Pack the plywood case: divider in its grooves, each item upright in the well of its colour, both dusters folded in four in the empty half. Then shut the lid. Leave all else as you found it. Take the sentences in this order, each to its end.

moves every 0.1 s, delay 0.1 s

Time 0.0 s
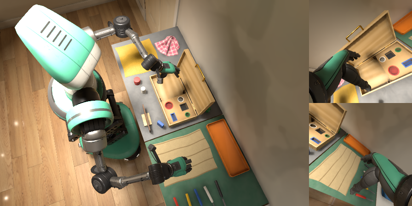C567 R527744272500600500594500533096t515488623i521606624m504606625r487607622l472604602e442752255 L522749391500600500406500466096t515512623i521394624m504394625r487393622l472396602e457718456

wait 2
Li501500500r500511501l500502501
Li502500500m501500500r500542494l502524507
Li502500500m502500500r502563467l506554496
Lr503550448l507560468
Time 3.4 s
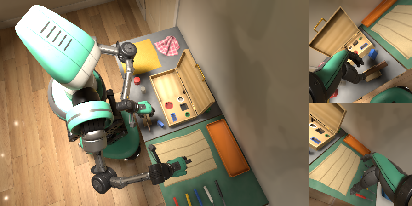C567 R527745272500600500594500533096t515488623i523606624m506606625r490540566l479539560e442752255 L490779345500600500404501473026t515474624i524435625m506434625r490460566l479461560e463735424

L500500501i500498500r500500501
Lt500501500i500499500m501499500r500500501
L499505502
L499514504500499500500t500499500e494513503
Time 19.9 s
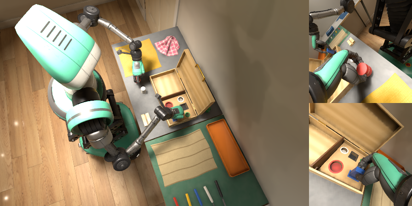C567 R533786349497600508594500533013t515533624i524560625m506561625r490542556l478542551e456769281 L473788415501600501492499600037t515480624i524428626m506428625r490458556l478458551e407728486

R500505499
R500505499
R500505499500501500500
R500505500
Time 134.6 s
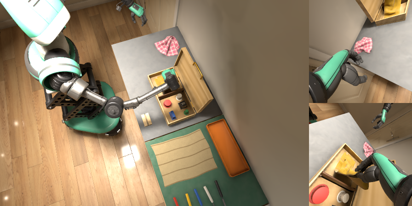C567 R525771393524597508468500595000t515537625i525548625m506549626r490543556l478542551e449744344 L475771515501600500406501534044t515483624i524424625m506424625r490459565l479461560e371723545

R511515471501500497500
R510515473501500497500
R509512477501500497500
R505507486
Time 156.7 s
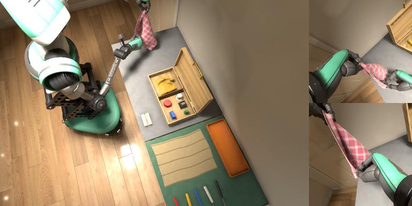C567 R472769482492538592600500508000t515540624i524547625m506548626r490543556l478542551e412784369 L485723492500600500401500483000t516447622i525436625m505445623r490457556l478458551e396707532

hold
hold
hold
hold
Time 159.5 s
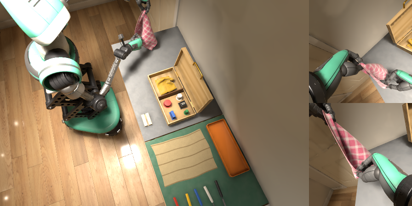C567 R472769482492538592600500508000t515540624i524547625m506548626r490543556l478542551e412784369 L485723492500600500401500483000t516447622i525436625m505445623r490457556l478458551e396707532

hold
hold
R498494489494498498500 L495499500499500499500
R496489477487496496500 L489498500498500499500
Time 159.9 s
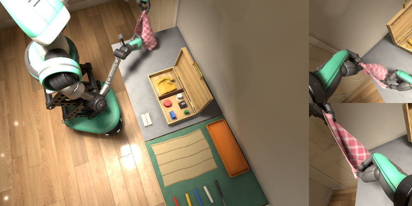C567 R472769482492538592600500508000t515540624i524547625m506548626r490543556l478542551e412784369 L485723492500600500401500483000t516447622i525436625m505445623r490457556l478458551e396707532

R494486471484494494500 L485498500497500500500
R494486470483494494500 L482498500496500500500e484500511
R495485471482494495500 L479499501495500499500
R495484472482493495500 L476501501494500499500
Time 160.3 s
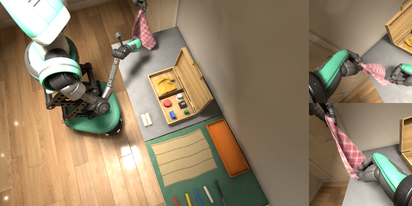C567 R470764471490557581599495516000t515540624i524547624m506548626r490543556l478542551e421779360 L479722492501600495401500483000t516447622i525436625m505445623r490457556l478458551e391708536

R495483472482493494500 L474504500494500500500
R496482472482494494500 L475506499494500500500
R497480472482494495500 L478508498495500499500
R497480474482493495500m498483489e527475494 L480509498496500499500
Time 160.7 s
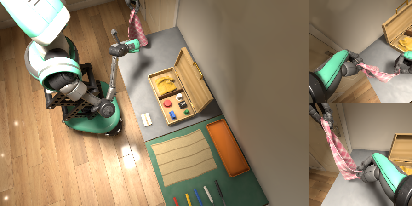C567 R468758458489577562596493526000t515540624i524547625m506547625r490543556l478542551e431771354 L469724491503599487402501483000t516447622i525436625m505445623r490457556l478458551e381711541

R496480476482493494500 L481510497495500500500
R496481477482494494500 L481511496495501500500
R495481478482494495500 L481512495496500500500
R494482480482494495500 L482511493496500500500
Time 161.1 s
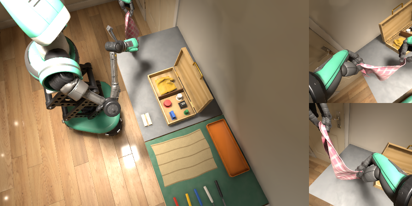C567 R467750446492592539593493536000t515540624i524547625m506547625r490543556l478542551e442760352 L460729490504598480401501483000t516447622i525436625m505445623r490457556l478458551e372714545

R494483482482494494500e521467499 L482512491495500500500
R494484483483494494500e522459494 L481513491495500499500
R494485484484494495500e518461494 L480514490495500499500
R495488486486495496500e513468497 L481514489495500500500
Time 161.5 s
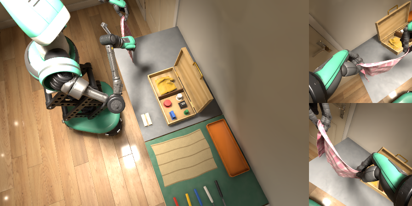C567 R465743437497599513589496546000t515540624i524547625m506547625r490543556l478542551e451746352 L452734486505596474402501483000t516447622i525436625m505445623r490457556l478458551e364716547

R497492492491497498500e507481499 L489508493
L496503498
L500500499500501500500
hold
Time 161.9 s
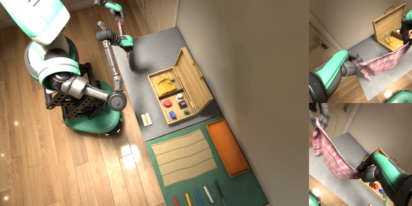C567 R464739433501600499587500550000t515540624i524547625m506546625r490543556l478542551e454738351 L447738483506595470402500482000t516446622i525436625m505445623r490457556l478458551e358717548

L500499500
hold
hold
hold
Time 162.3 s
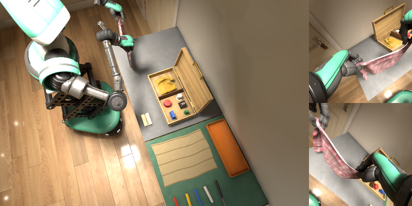C567 R464739433500600500587500550000t515540624i524547625m506546625r490543556l478542551e454738351 L447738483505595470401500483000t516446622i525436625m505445623r490457556l478458551e358717548

L500499501
hold
hold
hold
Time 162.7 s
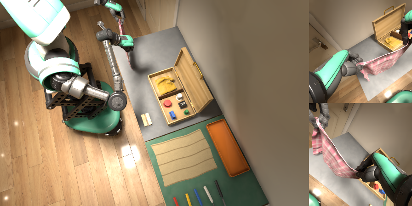C567 R464739433500600500587500550000t515540624i524548625m506546625r490543556l478542551e454738351 L447738483505595470401500483000t516446622i525436625m505445623r490457556l478458551e358717548

hold
hold
hold
hold
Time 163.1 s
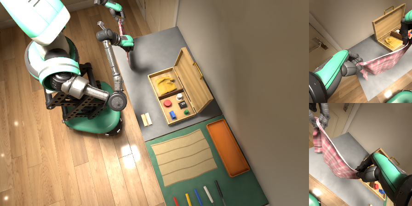C567 R464739433500600500587500550000t515540624i524548625m506546625r490543556l478542551e454738351 L447738483505595470401500483000t516446622i525436625m505445623r490457556l478458551e358717548

hold
hold
hold
hold
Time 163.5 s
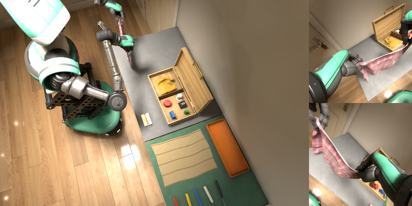C567 R464739433500600500587500550000t515540624i524548625m506546625r490543556l478542551e454738351 L447738483505595470401500483000t516446622i525436625m505445623r490457556l478458551e358717548

hold
hold
hold
hold
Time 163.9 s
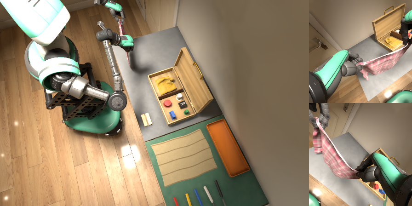C567 R464739433500600500587500550000t515540624i524548625m506546625r490543556l478542551e454738351 L447738483505595470401500483000t516446622i525436625m505445623r490457556l478458551e358717548

hold
R501501500e500497497 L501501501494500499500
R502502500e500494494 L502502503487500498500
R503502501e500494494 L502503504484500497500
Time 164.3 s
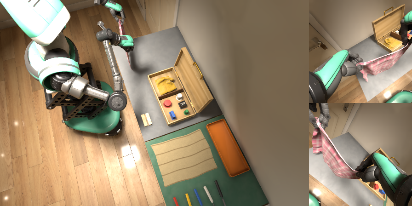C567 R464740433500600500587500550000t515540624i524548625m506546625r490543556l478542551e454737351 L447738483506594466401500483000t516446622i525436625m505445623r490457556l478458551e357717548

R503501501e500494495 L501503504484500497500
R503501501e501494495 L502503504485500497500
R503502500e500494495 L502503504486499498500
Re500496496 L501502502491499499500
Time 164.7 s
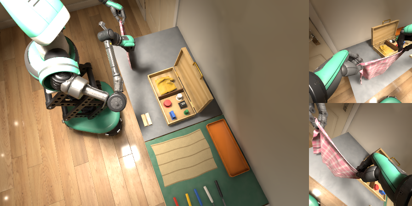C567 R465741433500600500587500550000t515540624i524548625m506546625r490543556l478542551e454734348 L448739484510583445401500483000t516446622i525436625m505445623r490457556l478458551e347718548

L500500501497500499500
L500500500t503473484i496518494m501512494
hold
hold
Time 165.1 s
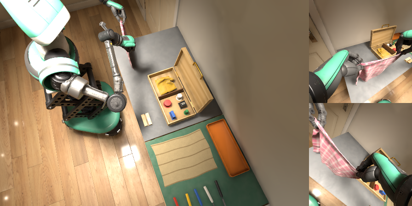C567 R466741433500600500587500550000t515540624i525548625m506546624r490543556l478542551e455733347 L449739484511579439401500483000t516446622i525436625m505445623r490457556l478458551e345718548

hold
hold
hold
hold
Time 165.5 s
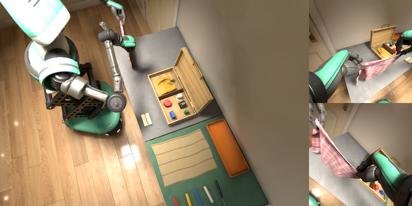C567 R466741433500600500587500550000t515540624i525548625m506546625r490543556l478542551e454733347 L449739484511579439401500483000t518446622i525437625m507444623r490457556l478458551e345718548

hold
hold
hold
hold
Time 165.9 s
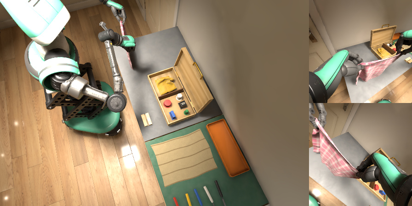C567 R466741433500600500587500550000t515540624i525548625m506546624r490543556l478542551e454733347 L449739484511579439401500483000t518446622i525437625m507444623r490457556l478458551e345718548

hold
hold
hold
hold
hold
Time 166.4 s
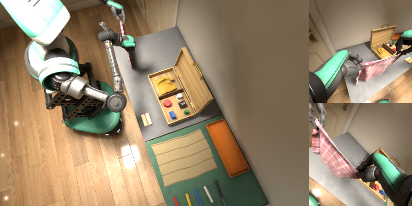C567 R466741433500600500587500550000t516540624i524548625m506546624r490543556l478542551e455733347 L449739484511579439401500483000t518446622i525437625m507444623r490457556l478458551e345718548

hold
hold
hold
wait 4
R505510502 L504510502
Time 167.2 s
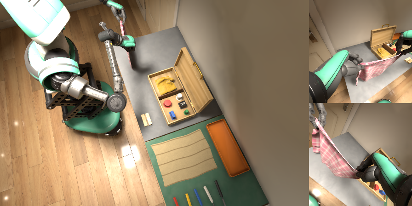C567 R466741433500600500587500550000t515540624i525548625m506546624r490543556l478542551e454733347 L449739484511579439401500483000t518446622i525437625m507444623r490457556l478458551e345718548

R510521504 L510520503
R515526506 L516526505
R520527507 L520527507
R524525509 L524525509
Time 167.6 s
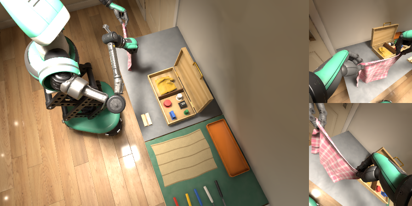C567 R470748435500600499587500550000t516540624i525548625m506545624r490543556l478542551e453737346 L453747485511579439401500483000t518446622i525437625m507444623r490457556l478458551e347720548

R527522511 L527522510
R531518512 L531518511e525510497
R534516513 L533515512e526508496
R534515513 L533515512
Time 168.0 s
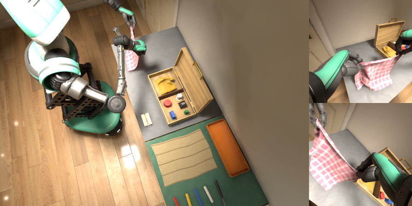C567 R481758439500600499587500550000t515540624i524548625m506546624r490543556l478542551e453740348 L464757489510579439401500483000t518446622i525437625m507444623r490457556l478458551e357726547

R532517512 L532517512
R531519512 L531520511
R530520512 L530521511
R528522511501500500500 L528522510
